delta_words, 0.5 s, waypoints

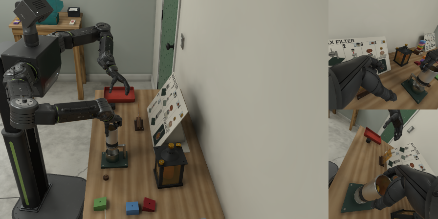R -185 899 1137, -1 100 -3, 38 3 93, 64, tips 13 1 105, 20 77 106, 5 78 106, -8 33 55, -18 33 50. L -183 844 1393, -6 70 -71, -100 0 8, 72, tips 13 3 105, 18 -81 106, 3 -82 106, -11 -82 102, -24 -82 89. Base. Camera 1096, 4 56 83, 100 -7 0

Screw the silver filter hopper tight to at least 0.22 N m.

R right 1 up 2 away 4 tipaway 2 ccw 58 tipleft 1 open 1t499500500i500500500m500500500r500500499l501500499 L right 0 tipaway 0 open 1t500500500i500500500m500500500r500500500l500500500 B500500500
